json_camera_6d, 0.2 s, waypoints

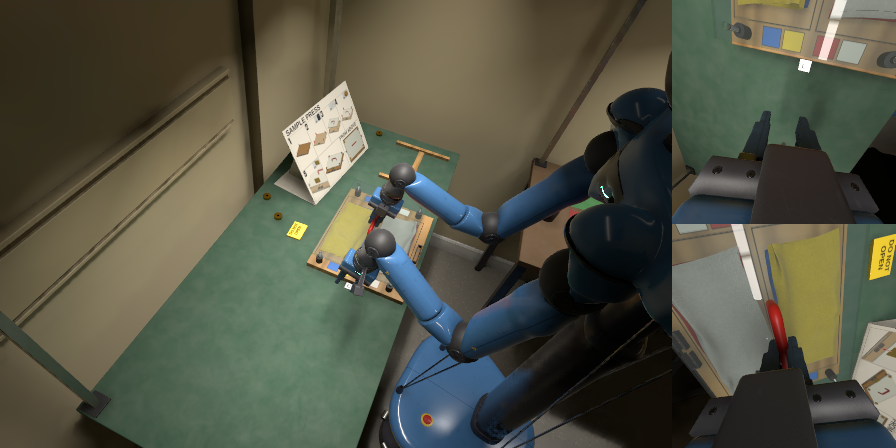R 128 -12 1324, -28 56 78, -88 -48 4, 14. L 30 166 1137, -34 53 78, 85 52 2, 38. Base. Camera 1069, 9 -65 -75
{"right": {"position": [0.128, -0.012, 1.324], "rotation": [-0.396, 0.671, -0.627, -0.876, -0.481, 0.037], "gripper": 0.014}, "left": {"position": [0.030, 0.166, 1.137], "rotation": [0.395, -0.671, 0.627, 0.853, 0.521, 0.021], "gripper": 0.038}, "base": [0.000, 0.000, 0.000]}

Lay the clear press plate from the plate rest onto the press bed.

{"right": {"position": [0.129, -0.010, 1.325], "rotation": [-0.396, 0.672, -0.626, -0.875, -0.482, 0.036], "gripper": 0.000}, "left": {"position": [0.030, 0.166, 1.136], "rotation": [0.395, -0.672, 0.627, 0.853, 0.522, 0.021], "gripper": 0.038}, "base": [0.000, 0.000, 0.000]}
